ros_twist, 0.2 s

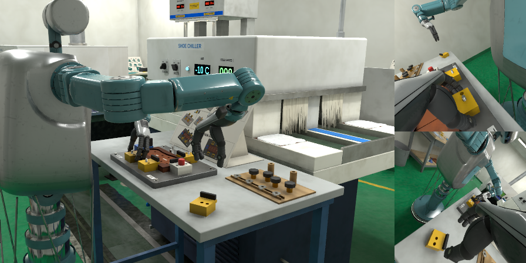R 314 -519 153, 0 0 -100, -16 99 0, 64, tips 16 7 124, 21 86 126, 4 86 125. L 315 -40 41, -37 0 -93, 0 100 0, 64, tips 15 -7 124, 21 -87 126, 4 -86 125. Base. Camera -230 -1279 442, 54 81 -23, 83 -55 1

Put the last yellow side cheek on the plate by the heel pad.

right_twist: {linear: {x: -0.001, y: 0.009, z: -0.038}, angular: {x: 0.00, y: 0.00, z: -0.96}}
right_gripper: {position: 0.068}
right_thumb: {thumb_x: 0.000, thumb_y: -0.009, thumb_z: 0.000}
right_index: {index_x: 0.000, index_y: 0.005, index_z: 0.000}
right_middle: {middle_x: 0.000, middle_y: 0.005, middle_z: 0.000}
left_twist: {linear: {x: 0.000, y: 0.000, z: 0.096}, angular: {x: 0.00, y: 0.00, z: 0.00}}
left_gripper: {position: 0.065}
left_thumb: {thumb_x: 0.000, thumb_y: 0.000, thumb_z: 0.000}
left_index: {index_x: 0.000, index_y: 0.000, index_z: 0.000}
left_middle: {middle_x: 0.000, middle_y: 0.000, middle_z: 0.000}
cmd_vel: {linear: {x: 0.000, y: 0.000}, angular: {z: 0.00}}
